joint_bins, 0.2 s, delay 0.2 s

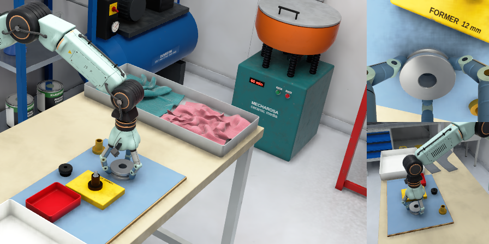R joints 0 42 67 0 61 -161, 605 -2 32, 0 0 -100, -94 33 0, 63, tips 0 -41 147, 33 20 146, -34 19 146. Torso joints 233. Camera 1240 -1306 1078, -29 81 -51, 91 39 11

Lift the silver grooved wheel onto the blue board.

128 128 128 128 128 128 169 128 119 129 136 132 128 120 133 128 128
